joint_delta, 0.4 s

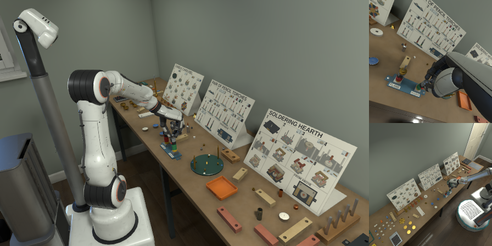R joints -60 3 119 -58 51 71, 404 410 137, 0 2 -100, 99 10 0, 10, tips 21 51 176, 34 83 178, 9 81 178, -14 59 84, -31 58 77. Torso joints 457. Base. Camera 153 -734 827, 24 85 -48, 95 -30 -7

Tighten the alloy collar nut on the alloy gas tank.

R455640326441878701491t501505499i500497499m500496498r500500500l501500500 B500500500
